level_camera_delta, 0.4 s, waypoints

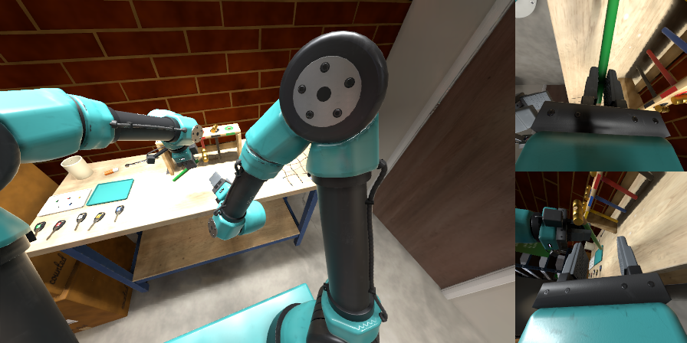R -134 445 421, -57 7 82, 49 83 27, 48. L -256 432 500, 6 97 22, -30 -20 93, 13. Camera 626, 0 69 73, 100 0 0

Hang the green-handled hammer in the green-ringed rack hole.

R502468512525522503500 L500493500499492496487
